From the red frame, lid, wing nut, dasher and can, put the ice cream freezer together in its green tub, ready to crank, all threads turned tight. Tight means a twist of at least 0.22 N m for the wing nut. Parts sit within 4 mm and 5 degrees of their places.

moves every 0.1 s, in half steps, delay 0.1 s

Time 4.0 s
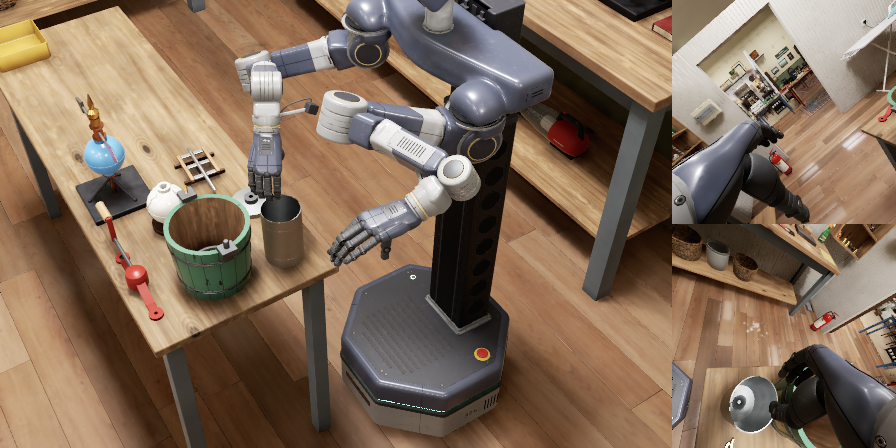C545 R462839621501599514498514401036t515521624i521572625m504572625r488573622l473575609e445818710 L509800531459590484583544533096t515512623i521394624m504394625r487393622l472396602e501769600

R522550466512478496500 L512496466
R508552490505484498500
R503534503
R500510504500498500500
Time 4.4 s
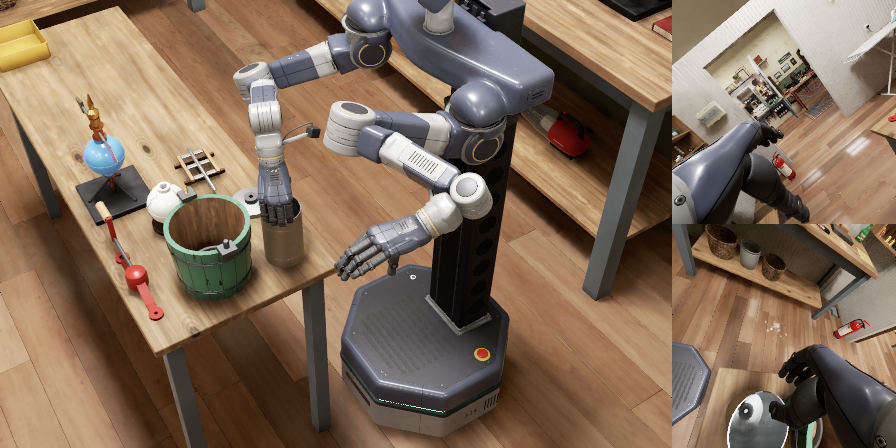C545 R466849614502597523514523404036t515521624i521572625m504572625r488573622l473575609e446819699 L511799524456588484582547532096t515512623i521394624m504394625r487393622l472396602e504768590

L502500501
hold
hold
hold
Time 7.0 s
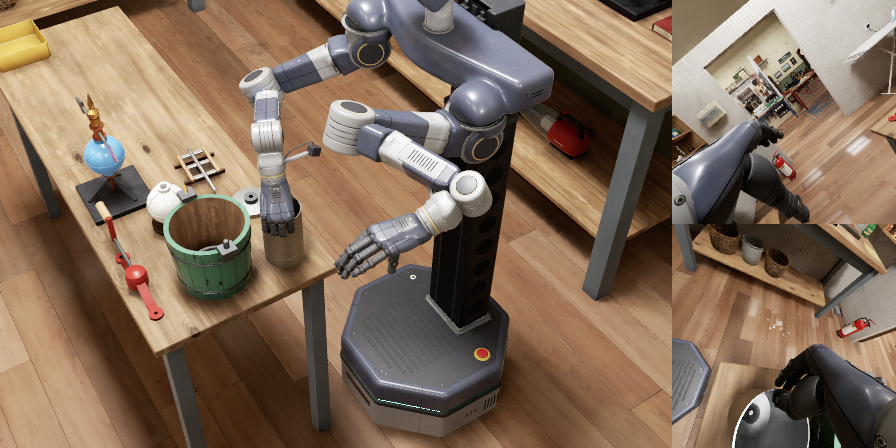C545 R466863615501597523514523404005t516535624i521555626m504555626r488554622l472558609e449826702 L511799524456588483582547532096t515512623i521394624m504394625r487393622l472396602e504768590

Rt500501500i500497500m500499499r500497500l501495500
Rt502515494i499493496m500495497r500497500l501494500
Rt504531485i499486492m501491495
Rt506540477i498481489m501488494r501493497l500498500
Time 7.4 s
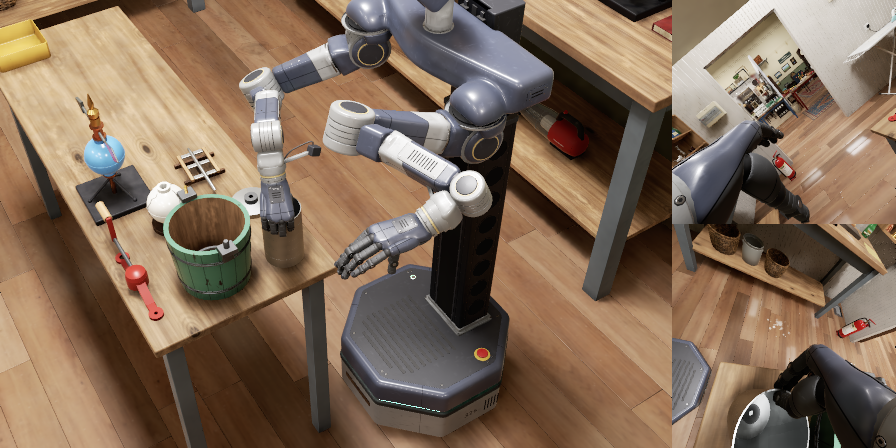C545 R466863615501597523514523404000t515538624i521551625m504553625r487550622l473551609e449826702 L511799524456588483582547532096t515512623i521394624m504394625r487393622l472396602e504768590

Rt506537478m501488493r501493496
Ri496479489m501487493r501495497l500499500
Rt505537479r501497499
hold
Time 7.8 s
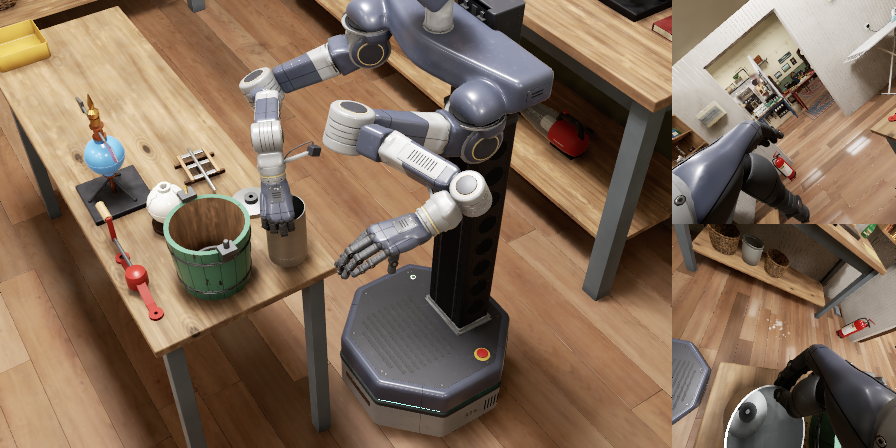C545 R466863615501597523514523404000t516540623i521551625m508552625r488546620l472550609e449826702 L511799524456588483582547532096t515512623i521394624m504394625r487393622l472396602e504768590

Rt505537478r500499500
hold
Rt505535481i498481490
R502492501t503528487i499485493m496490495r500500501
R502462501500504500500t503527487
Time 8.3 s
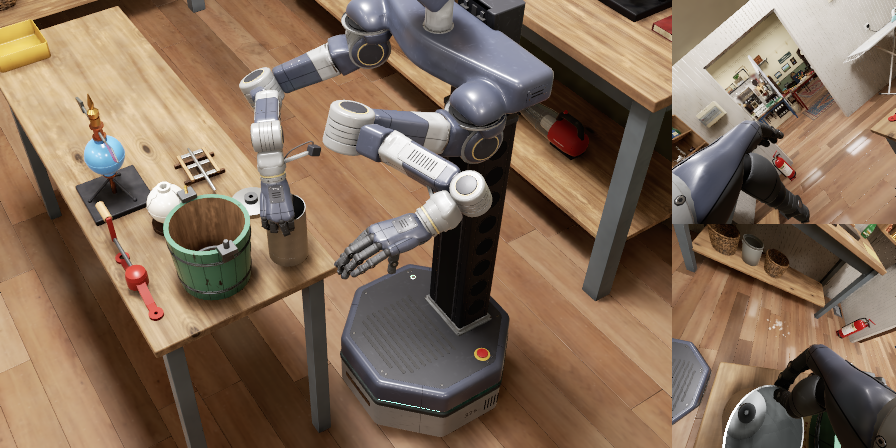C545 R466863615501597523514522404000t516539623i521551625m509552625r488545620l473549609e449826702 L511799524456588483582547532096t515512623i521394624m504394625r487393622l472396602e504768590

R500428500499508502500
R500400500499516502500t506532484i503482491m500492496r500498499e478446485
R501388503502524501500t506535481i502480490r500498498e477432478
R502386501503526499500t506538477i502478488m500491495e482432471
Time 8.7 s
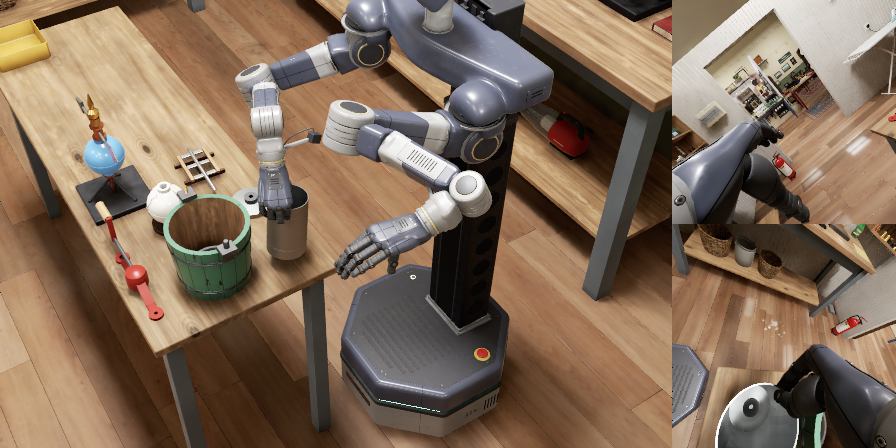C545 R466849615502598522507522403000t515539624i517552625m505551624r488545621l473549609e446820700 L511799524456588483582547532096t515512623i521394624m504394625r487393622l472396602e504768590

R500388500501526498500t505538478e486432471
R490388498500528500500i498479489m500490494e490428472
R476392495502532501500m501491495r501498499e493430474
R453408489502536501500e497434481
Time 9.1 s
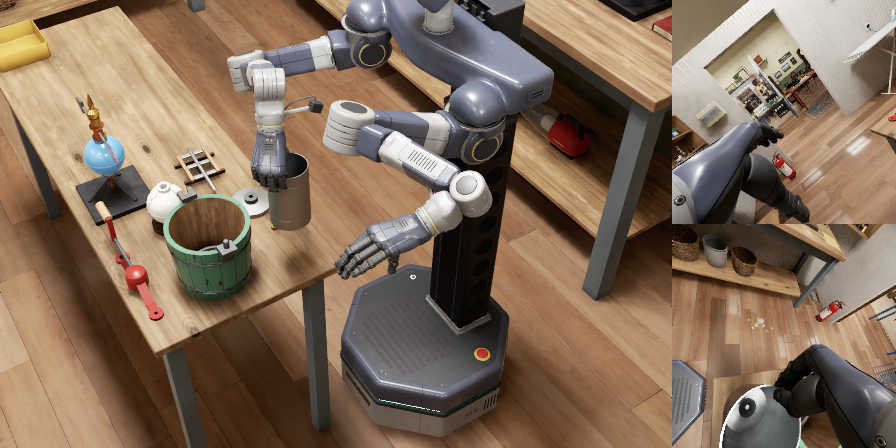C545 R465825615507597521487522403000t516539624i521551625m503551624r488544620l473549609e443805695 L511799524456588483582547532096t515512623i521394624m504394625r487393622l472396602e504768590

R430426482500536500500e499440482
R410452477500534500500e502456484
R400478475502532501500e503470486
R395496472502530501500
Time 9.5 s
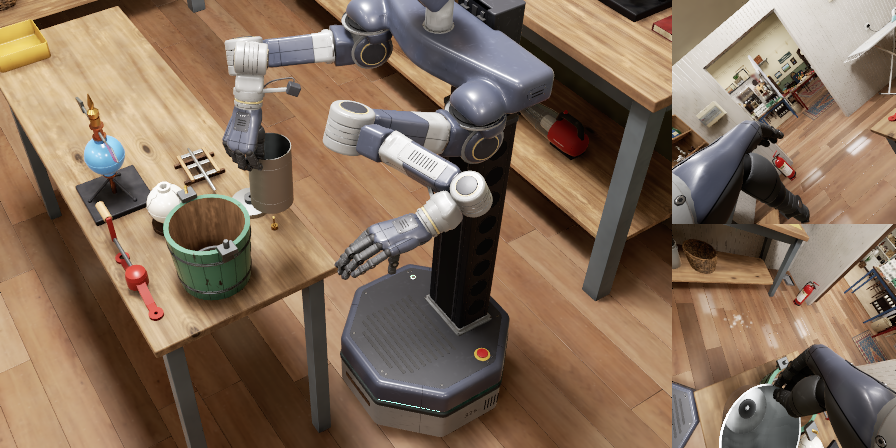C545 R450809611513597519462522410000t517540624i521552625m503551624r488543620l473549609e442793691 L511799524456588483582547532096t515512623i521394624m504394625r487393622l472396602e504768590

R395508472500528500500
R396512473499526502500
R400514475499524502500
R418518480499520502500t503537478m502492496
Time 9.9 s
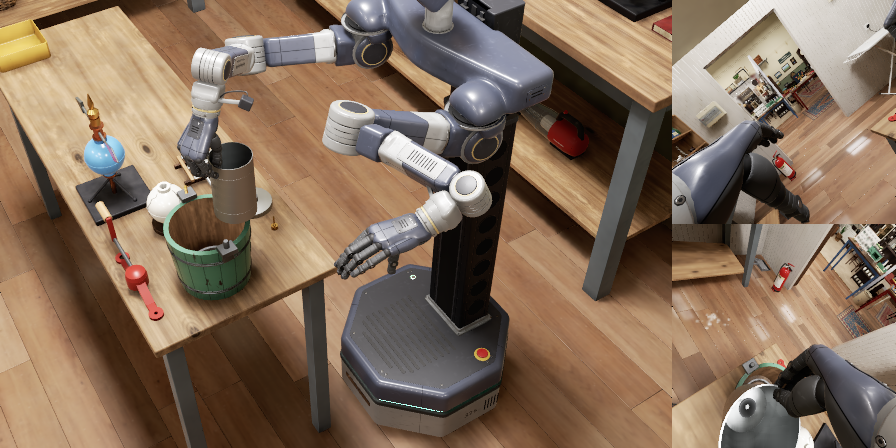C545 R427810604517597516443523421000t517540624i521552625m503551624r488543619l473549609e444789686 L511799524456588483582547532096t515512623i521394624m504394625r487393622l472396602e504768590

R441520485501516503500e510492474
R471512492e507492483
R492502499
R501498503500500500500
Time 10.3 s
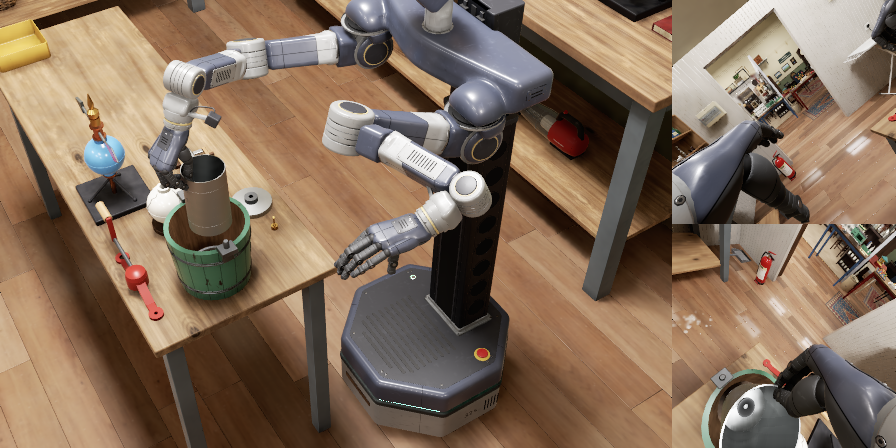C545 R413814601518597514434523428000t517540624i521552625m504551625r488543620l473549609e445787681 L511799524456588483582547532096t515512623i521394624m504394625r487393622l472396602e504768590

hold
hold
hold
R493522508503500499500
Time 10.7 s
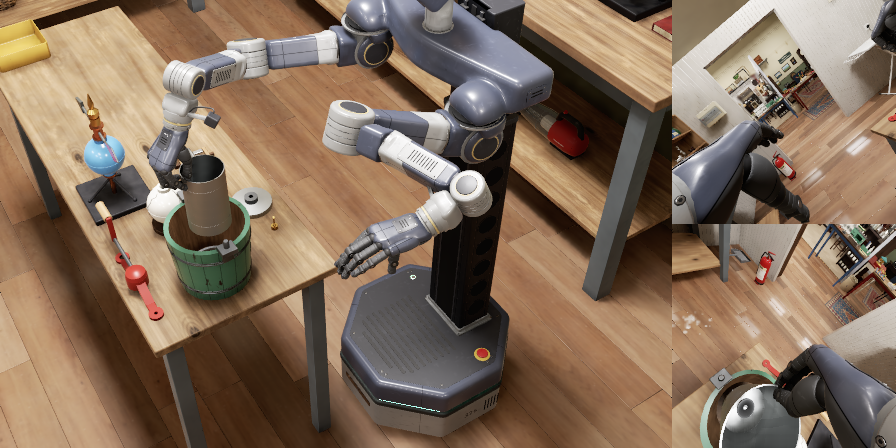C545 R413814601518597514434523428000t517540624i521552625m504551625r488543620l473549609e445788681 L511799524456588483582547532096t515512623i521394624m504394625r487393622l472396602e504768590

R486548514507500499500
R486566514507500499500
R491574507504500500500
R496578505e499540508
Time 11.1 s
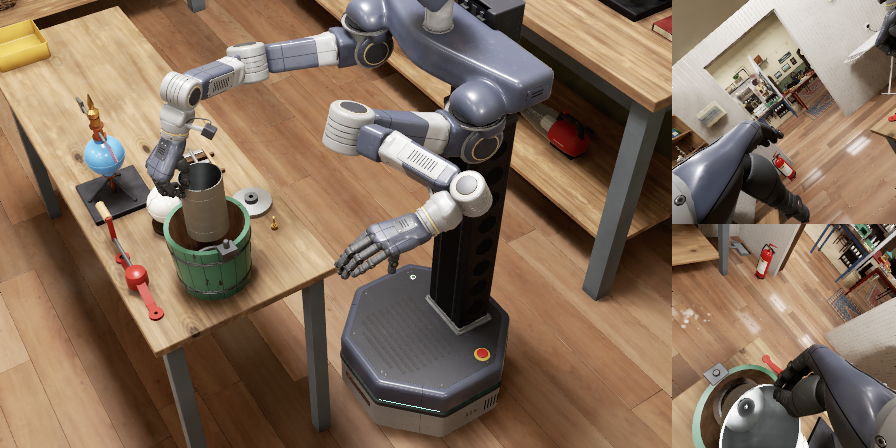C545 R410823602519597517434525429000t517540623i521552625m504551625r488543620l473549609e445792682 L511799524456588483582547532096t515512623i521394624m504394625r487393622l472396602e504768590

R501578503e500540511
R503576503e503544510
R503572503t502537478r500498499e503538503
R503562503e504532501
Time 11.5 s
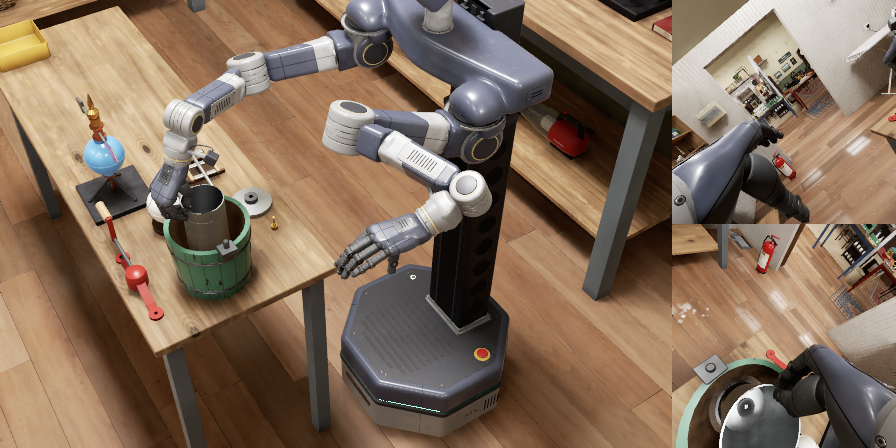C545 R410841603519597518434526429000t517540623i521552625m504551625r488543620l473549609e445802684 L511799524456588483582547532096t515512623i521394624m504394625r487393622l472396602e504768590

R501546503e504524500
R501526503e503512497
hold
hold
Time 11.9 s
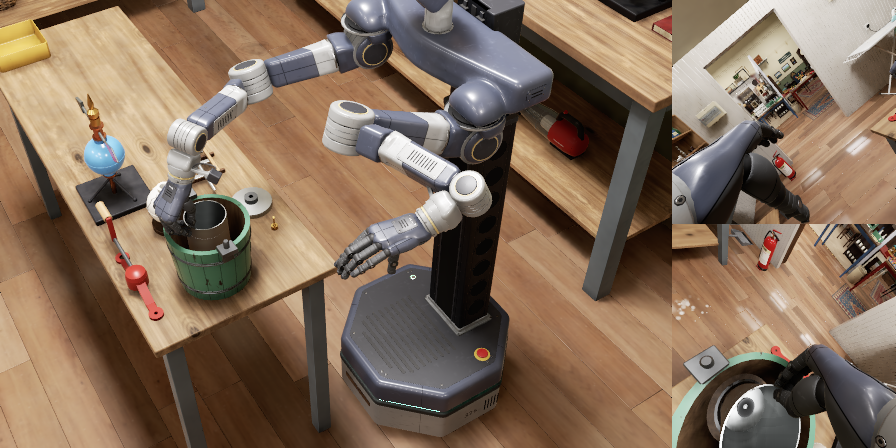C545 R410852603519597518434526429000t516540623i521552625m504551625r488543619l473549609e445807685 L511799524456588483582547532096t515512623i521394624m504394625r487393622l472396602e504768590

hold
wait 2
R502504501
R504512500503500499500
R504516501
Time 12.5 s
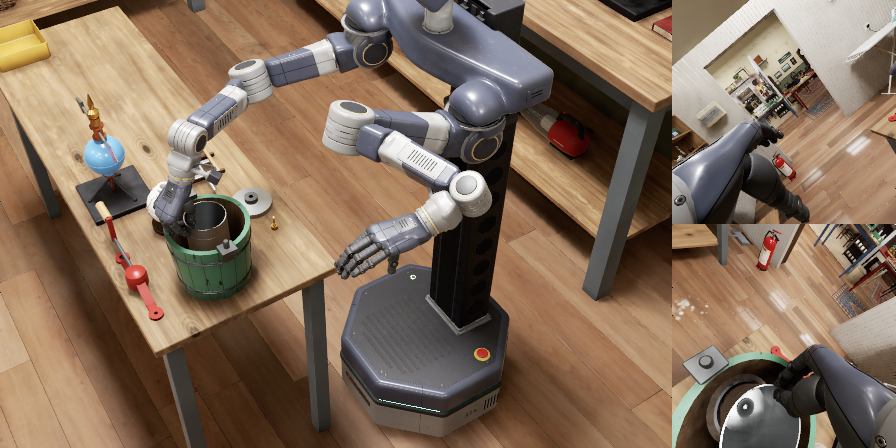C545 R410852603519597518434526429000t516540623i521552625m504551625r488543619l473549609e445808685 L511799524456588483582547532096t515512623i521394624m504394625r487393622l472396602e504768590

R502514501t501537478
R502512501
R504512501
hold
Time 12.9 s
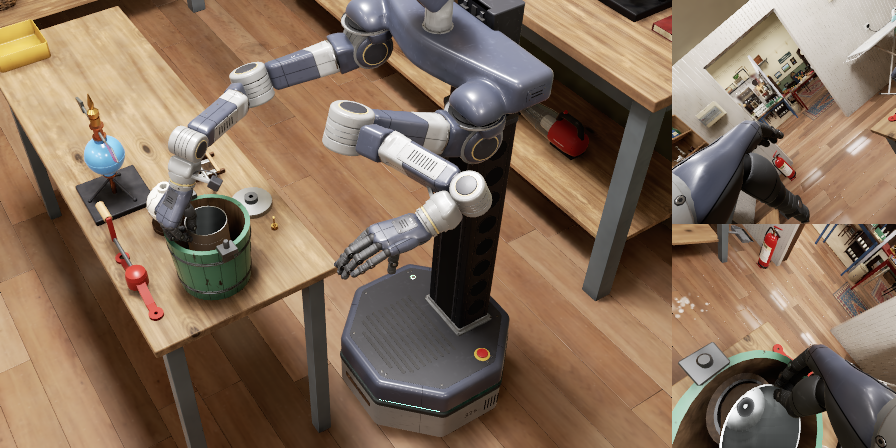C545 R410856603519596519434527429000t516540623i521552625m504551625r488543620l473549609e446809685 L511799524456588483582547532096t515512623i521394624m504394625r487393622l472396602e504768590

hold
hold
hold
hold
Rt499500498i500499500m500499500r500499500
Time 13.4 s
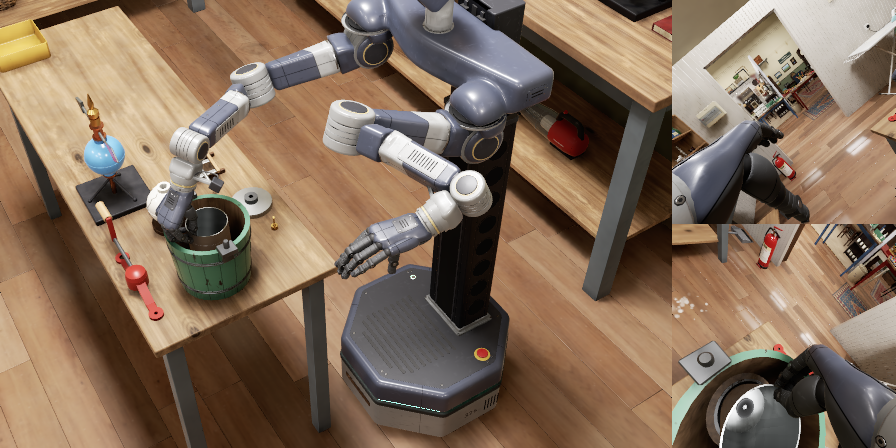C545 R410857603518597518434526429000t516540623i521552625m504551625r488543619l473549609e446810685 L511799524456588483582547532096t515512623i521394624m504394625r487393622l472396602e504768590

Rt499485499i500499500m500499500r500499500
Rt500486498m500501500r500500499
R501500503t500485498m500501500r500501500
R501502503500500500500t500495500i500500499m500501500r500501500
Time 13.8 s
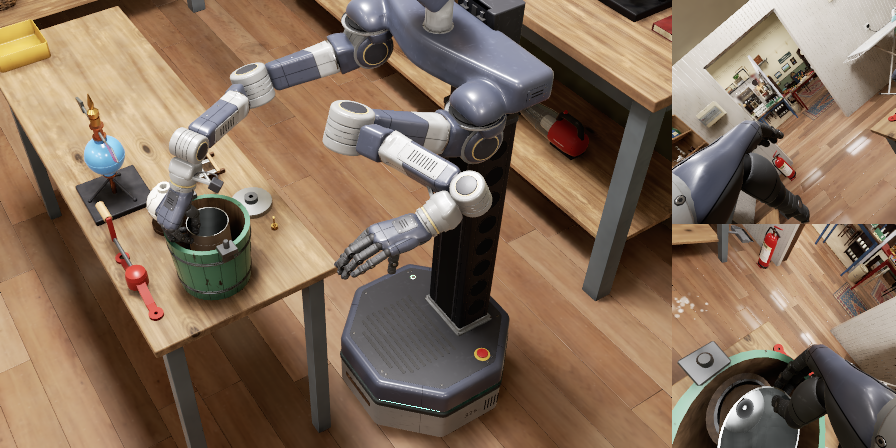C545 R410857603519596519434526429008t516527622i521551625m504550624r488542619l473549609e446810685 L511799524456588483582547532096t515512623i521394624m504394625r487393622l472396602e504768590

Rt499502502
Rt500506502
hold
Rt500503500
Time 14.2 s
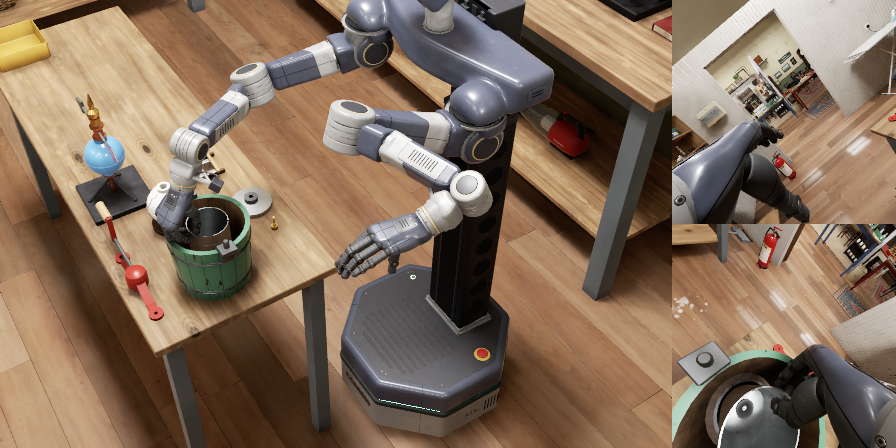C545 R410857603518597518434526429008t515527624i521552624m504550624r488543619l473549609e446810685 L511799524456588483582547532096t515512623i521394624m504394625r487393622l472396602e504768590

Ri500500501
hold
hold
R502484501
R500462500
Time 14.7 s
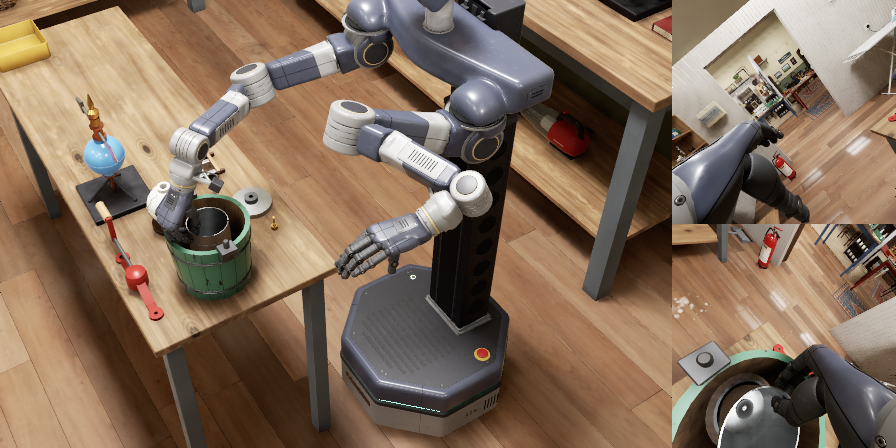C545 R410857603518597518434526429007t515529623i521552625m504550624r488543619l473549609e446810685 L511799524456588483582547532096t515512623i521394624m504394625r487393622l472396602e504768590

R500438500
R502426501
R504432501t500499501
R504448501e499470491
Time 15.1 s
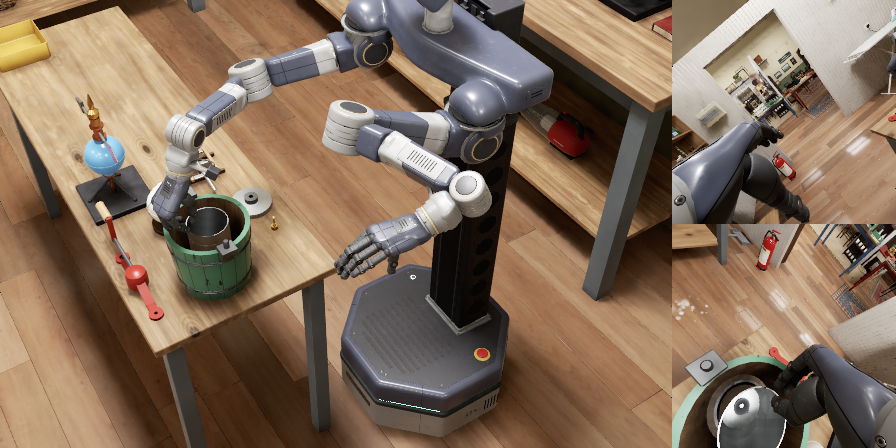C545 R409846602519596519434526430007t515529623i521552625m504551625r488543619l473549609e445804683 L511799524456588483582547532096t515512623i521394624m504394625r487393622l472396602e504768590

R501472503e500480496
R501490503e500488496
Re501496498
hold
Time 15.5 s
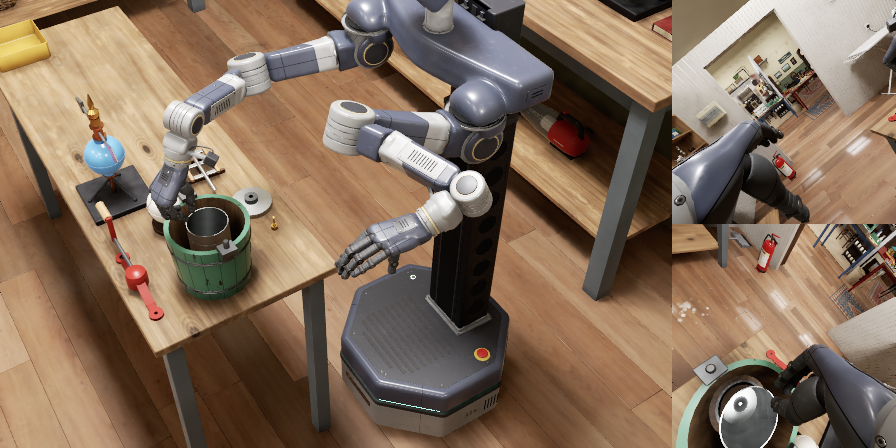C545 R410839602519596519434526429008t515528624i521552625m504551625r488543619l473549609e445800683 L511799524456588483582547532096t515512623i521394624m504394625r487393622l472396602e504768590

hold
R501498503t500496501i501508502m500503501r500499500
Rt499484502i502525504m500517504r502493492l502497498
Rt500475502i502540502m500531505r504488472l509488485
Rt500466498i501540498m502541502r502494456l510485466
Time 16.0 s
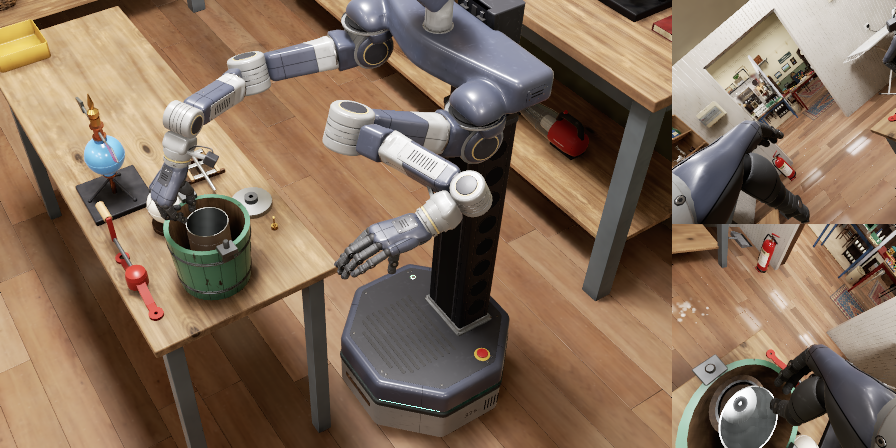C545 R410839602519596519434526430021t515523626i522562628m504556626r489541617l473548609e445800683 L511799524456588483582547532096t515512623i521394624m504394625r487393622l472396602e504768590

Ri500527496m502537498r500504461l503493458
Rt500485496i500515496m502523496l499502469
Rm501512497r499504494l498505484
hold
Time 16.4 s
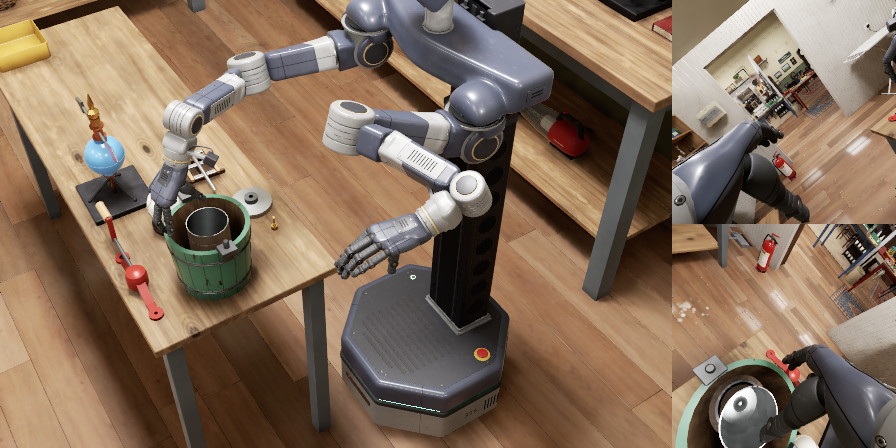C545 R410839602519596519434526429096t515490624i523602625m506601627r491538570l480536565e445800683 L511799524456588483582547532096t515512623i521394624m504394625r487393622l472396602e504768590

Rr500501499
R503496503t500508501i500498500m500498499r500502497
R503480519496500509500t500517501i500489500m500489499
R503464540494502519500t500517502m500489500
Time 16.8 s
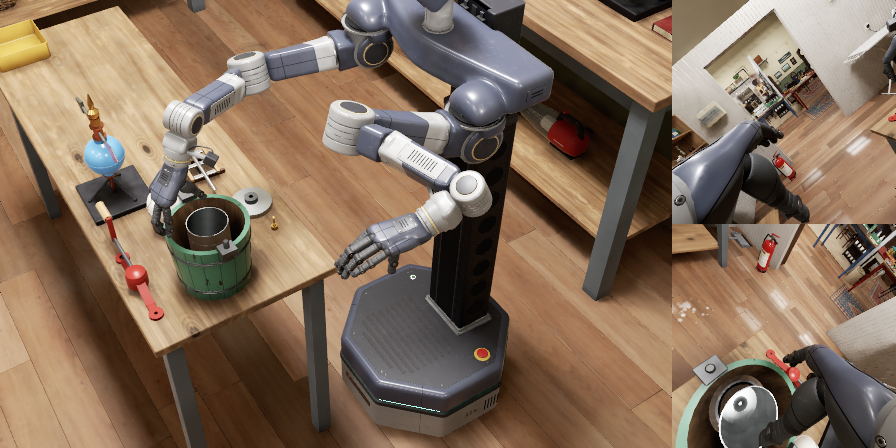C545 R410839602519596519434526429096t515489623i523602625m506605626r490539568l479539560e445800683 L511799524456588483582547532096t515512623i521394624m504394625r487393622l472396602e504768590

R503468566491504527500t500514501i501493499m500488500
R507482585486502529500t500513500i501491499m500488500
R507496595484502530500t500511500i500488500m500488500
R508504598483502532500t500511500i500488500m500488500e514542624
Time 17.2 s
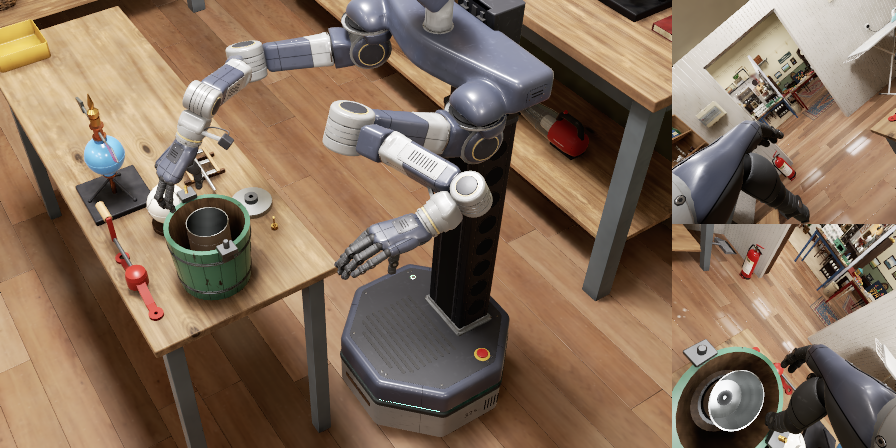C545 R410833617498599510429505429061t515512625i524587625m506588625r490540566l479539560e442805709 L511799524456588483582547532096t515512623i521394624m504394625r487393622l472396602e504768590

R509508601488502530500t500508500i500488500m500488500e526540618
R510508603493502527500t500502500i500495500m500493500e537540612
R508508603500504522500t500502500i500495500m500495500e540528598
R507508600507506516500t501503500e540516583
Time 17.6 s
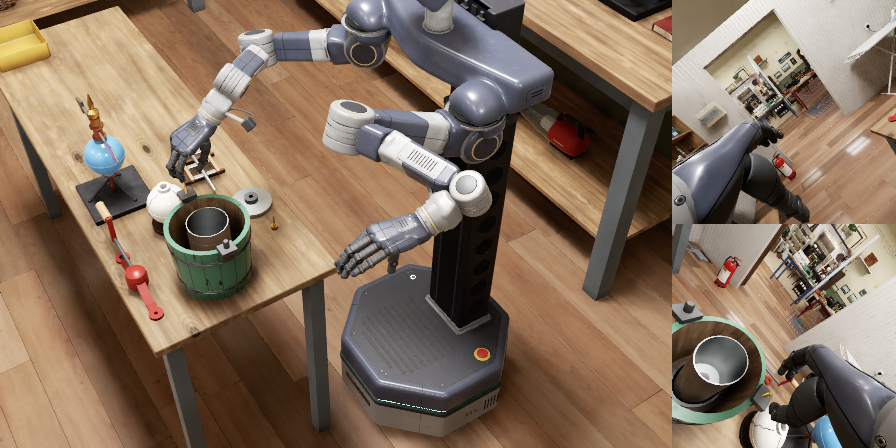C545 R410834637478597502429485431040t515520625i524575625m506575625r490540566l479539560e448812729 L511799524456588483582547532096t515512623i521394624m504394625r487393622l472396602e504768590

R503510600515510510500t501515497i499492499m500493498r500500498l500501498e535502568
R503510600523512507500t500504499i500497499m500498499r499500500l500500499e529490555
R503510594529514503500t500497500i500501500m500500501l500500501e518478540
R503514590531516498500m500502501r500500501l500500501e511472526
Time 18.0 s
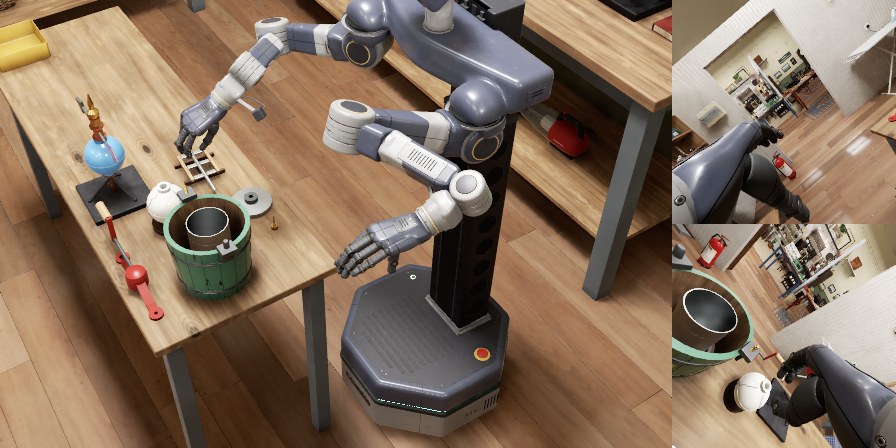C545 R410836659469594513426485434026t515529623i523569625m506570624r490540565l479539559e456813745 L511799524456588483582547532096t515512623i521394624m504394625r487393622l472396602e504768590

R501528582533516498500i500502501e509478521
R502542576532516500500
R500564563531516504500
R501584546527514507500
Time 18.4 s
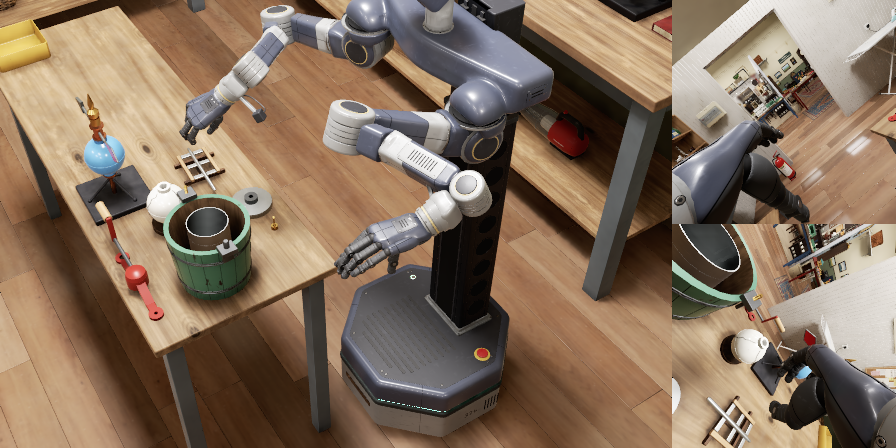C545 R411843679473588539418500442035t515522624i524573626m506572625r490540566l479539560e459810751 L511799524456588483582547532096t515512623i521394624m504394625r487393622l472396602e504768590

R502596527521510511500e501530487
R504602510516508513500e497536480
R504604501514506514500e497544471
R503602497512504513500e498548467
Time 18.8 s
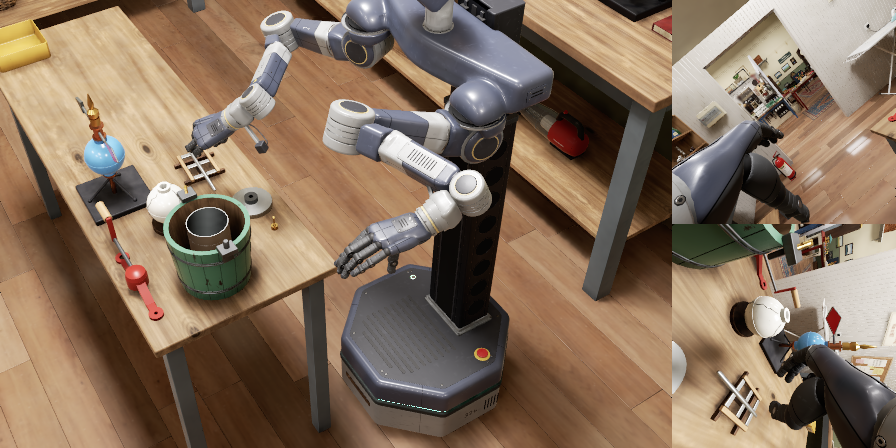C545 R411866687470577557413503451035t515522624i524572626m506572625r490540566l479539560e460819747 L511799524456588483582547532096t515512623i521394624m504394625r487393622l472396602e504768590

R503586497509504510500e499542470
R503568499506502507500e499532476
R502538501
R502510501502500501500
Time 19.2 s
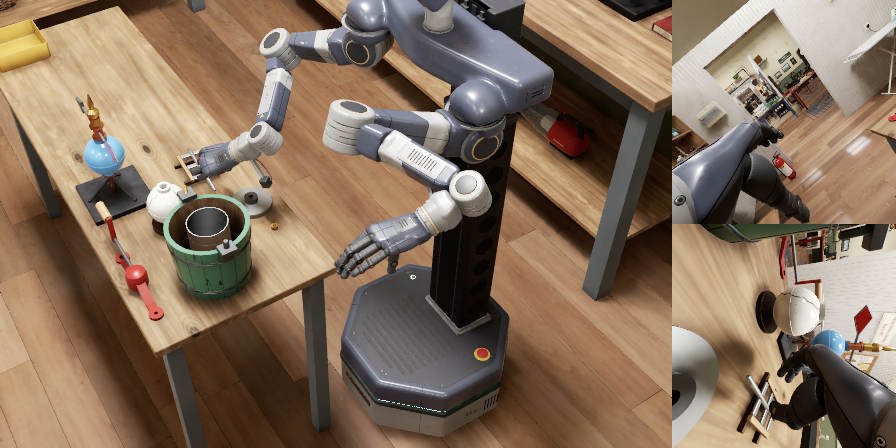C545 R410882686467571562412500453035t515522624i524572626m506572625r490540566l479539560e460825743 L511799524456588483582547532096t515512623i521394624m504394625r487393622l472396602e504768590

R502498501
hold
hold
R501524498t500505500i500494500m500495500
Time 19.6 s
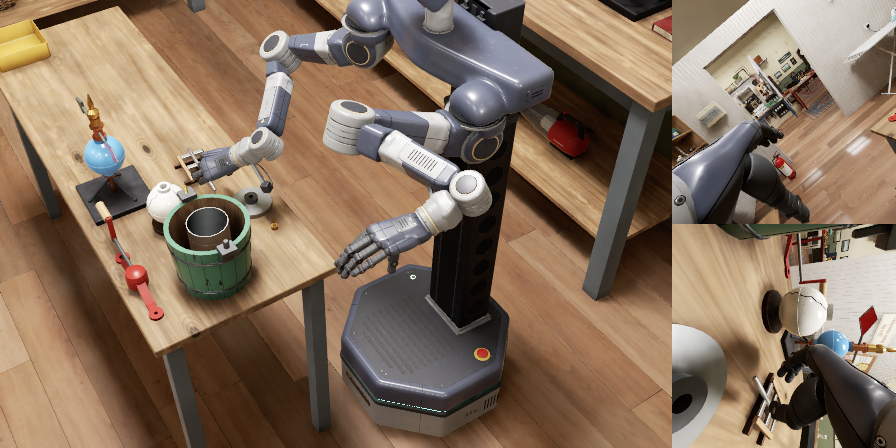C545 R411884686467570563412500453035t515522624i524572626m506572625r490540566l479539560e460826742 L511799524456588483582547532096t515512623i521394624m504394625r487393622l472396602e504768590

R501548496
R501548496i500494500
R500534500t500504500i500494500m500495500
R502516501i500494499
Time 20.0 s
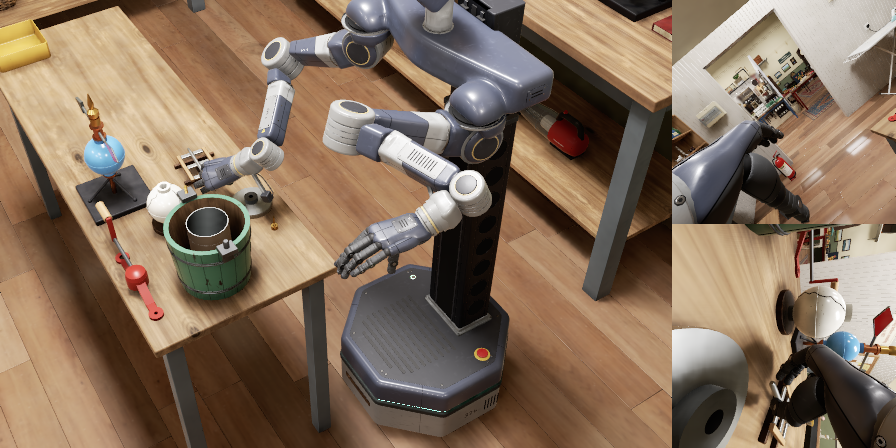C545 R410892686467570563412501453025t515526624i524566626m506567625r490540566l479539560e461829740 L511799524456588483582547532096t515512623i521394624m504394625r487393622l472396602e504768590

Rt500503500i500494499m500495500
Rt500504500i500494500m500495500
Rm500495500
R502500501t499504500i500496500m500495500
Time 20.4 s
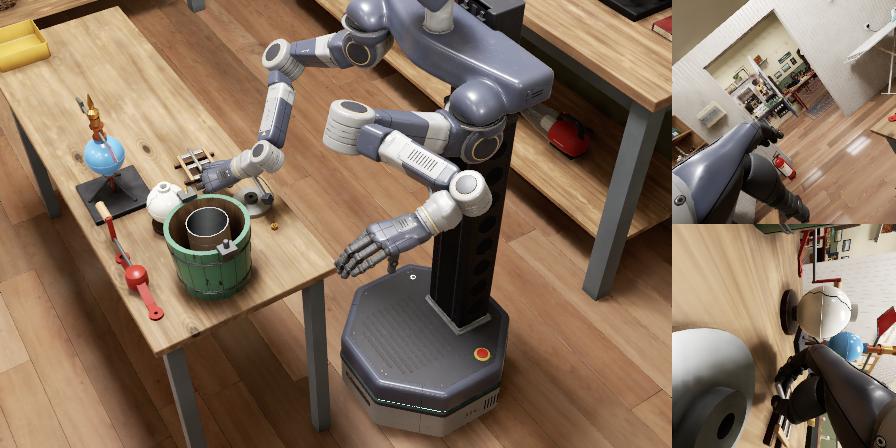C545 R410894686467571563412500453014t516530624i524559625m506561625r490540566l479539560e461830740 L511799524456588483582547532096t515512623i521394624m504394625r487393622l472396602e504768590

Rt499504500i500494500m500495500
Rt500504500m500495500
Rt500504500i500495500m500495500
Rt500499500i500499499m500495500
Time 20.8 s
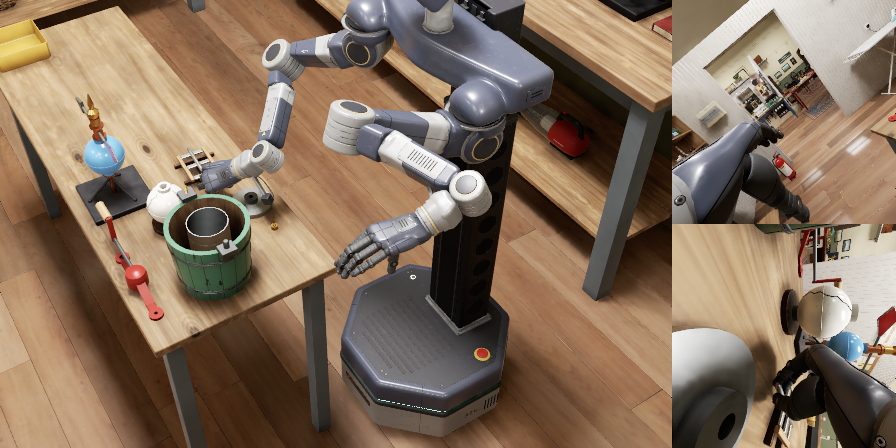C545 R410894686467571563412500453005t515534625i524554626m506555626r490540566l479539560e461830740 L511799524456588483582547532096t515512623i521394624m504394625r487393622l472396602e504768590

Rt501505499i499496499m500499499
Rt501510497i499495498m500498498r500500498l500500498
Rt502514495i498494497m500497497r500500497l501500497
Rt501513496r500500497
Ri498492497m500495498r500500497l501501497
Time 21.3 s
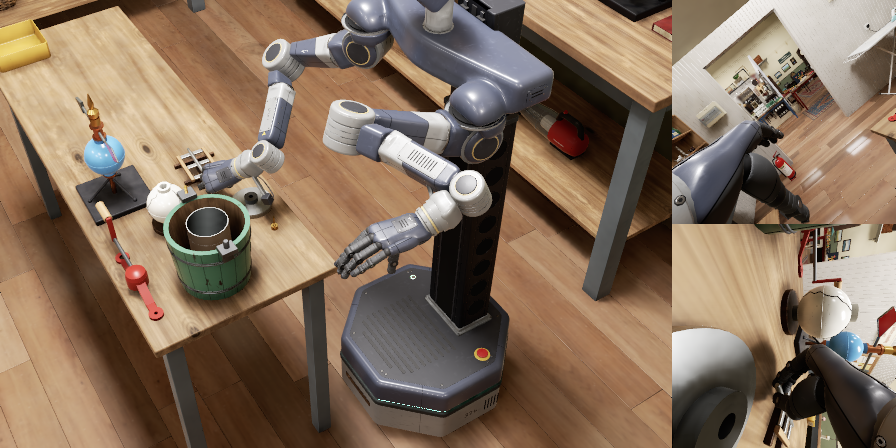C545 R410894686467571563412500453003t515535624i524553626m506554625r490540564l479539558e461830740 L511799524456588483582547532096t515512623i521394624m504394625r487393622l472396602e504768590

Rr500500497
Rr500500497l500500498
Rr500500497l500500498
hold
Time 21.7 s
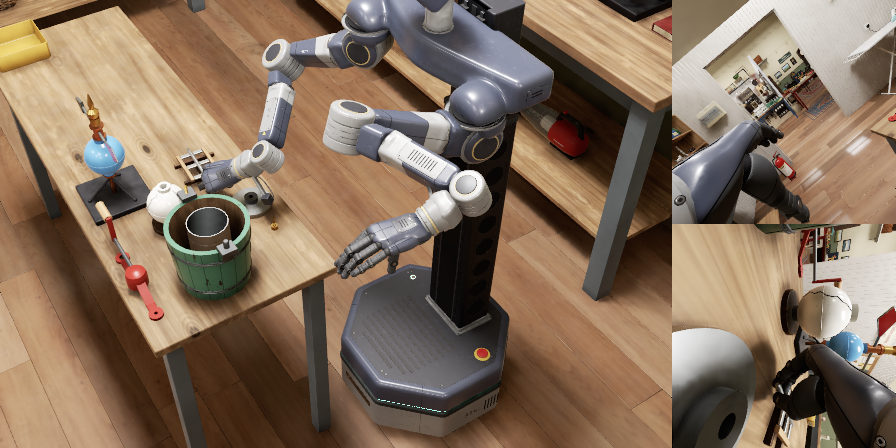C545 R410894686467570563412500453003t515535624i524552626m507553625r490540561l479540555e461830740 L511799524456588483582547532096t515512623i521394624m504394625r487393622l472396602e504768590

R502496501498500499500t502512496i498493498r500501497l500501498
R499480504489500496500
R497464507479500489500
R495452513470500484500r499501499l500501499e519466553
